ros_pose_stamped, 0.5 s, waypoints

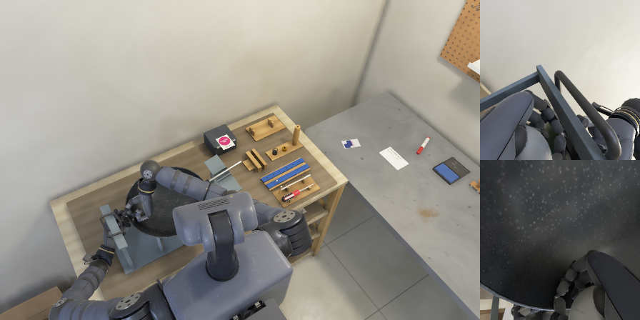R 551 118 179, 11 86 -49, -50 -38 -78, 0, tips 16 35 107, 19 52 107, 7 44 67, -10 41 60, -21 41 54. L 558 118 177, -4 -94 35, -99 -1 -14, 0, tips 17 -37 105, 19 -55 108, 7 -44 65, -10 -43 57, -22 -41 52. Base. Camera -294 184 1478, 52 -34 -78, -52 -85 2
right_pose: {position: {x: 0.5508, y: 0.1181, z: 0.1789}, orientation: {x: -0.825, y: 0.253, z: 0.083, w: 0.498}}
right_gripper: {position: 0.0000}
right_thumb: {thumb_x: 0.0161, thumb_y: 0.0346, thumb_z: 0.1067}
right_index: {index_x: 0.0192, index_y: 0.0523, index_z: 0.1071}
right_middle: {middle_x: 0.0067, middle_y: 0.0441, middle_z: 0.0666}
right_ring: {ring_x: -0.0102, ring_y: 0.0410, ring_z: 0.0596}
right_little: {little_x: -0.0213, little_y: 0.0410, little_z: 0.0537}
left_pose: {position: {x: 0.5580, y: 0.1181, z: 0.1771}, orientation: {x: 0.361, y: -0.440, z: 0.613, w: 0.548}}
left_gripper: {position: 0.0000}
left_thumb: {thumb_x: 0.0173, thumb_y: -0.0365, thumb_z: 0.1051}
left_index: {index_x: 0.0191, index_y: -0.0550, index_z: 0.1076}
left_middle: {middle_x: 0.0066, middle_y: -0.0441, middle_z: 0.0650}
left_ring: {ring_x: -0.0098, ring_y: -0.0426, ring_z: 0.0575}
left_little: {little_x: -0.0218, little_y: -0.0414, little_z: 0.0524}
base: {forward: 0.0000, left: 0.0000, turn_left: 0.000}

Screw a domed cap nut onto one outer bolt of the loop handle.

right_pose: {position: {x: 0.5525, y: 0.1154, z: 0.1778}, orientation: {x: -0.864, y: -0.003, z: -0.081, w: 0.497}}
right_thumb: {thumb_x: 0.0164, thumb_y: 0.0325, thumb_z: 0.1068}
right_index: {index_x: 0.0191, index_y: 0.0545, index_z: 0.1074}
right_middle: {middle_x: 0.0067, middle_y: 0.0441, middle_z: 0.0665}
right_ring: {ring_x: -0.0105, ring_y: 0.0412, ring_z: 0.0597}
right_little: {little_x: -0.0206, little_y: 0.0406, little_z: 0.0540}
left_pose: {position: {x: 0.5569, y: 0.1168, z: 0.1779}, orientation: {x: 0.361, y: -0.441, z: 0.612, w: 0.548}}
left_gripper: {position: 0.0001}
left_thumb: {thumb_x: 0.0188, thumb_y: -0.0391, thumb_z: 0.1045}
left_index: {index_x: 0.0198, index_y: -0.0507, index_z: 0.1055}
left_middle: {middle_x: 0.0066, middle_y: -0.0441, middle_z: 0.0649}
left_ring: {ring_x: -0.0098, ring_y: -0.0427, ring_z: 0.0572}
left_little: {little_x: -0.0215, little_y: -0.0415, little_z: 0.0525}
